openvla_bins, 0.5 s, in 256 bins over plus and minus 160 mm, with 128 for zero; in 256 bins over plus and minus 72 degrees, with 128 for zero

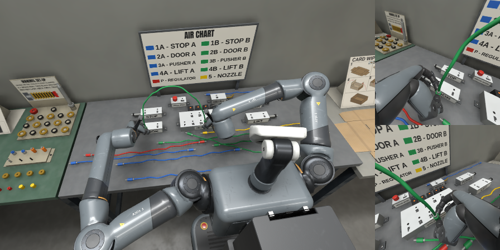R 86 -10 969, -58 22 79, 62 -50 60, 0, tips 14 35 107, 25 57 110, 6 45 63, -14 43 56. L -198 19 953, 55 13 83, 74 38 -55, 1, tips 17 -33 108, 25 -57 109, 6 -46 63, -14 -43 56. Base. Camera 854, -3 -64 -77

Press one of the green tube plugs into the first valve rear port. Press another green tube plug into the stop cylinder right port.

128 128 128 128 128 128 0 128 128 128 128 128 128 128 128 128 128 128 128 128 128 128 128 128 128 0 128 128 128 128 128 128 128 128 128 128 128 128 128 128 128
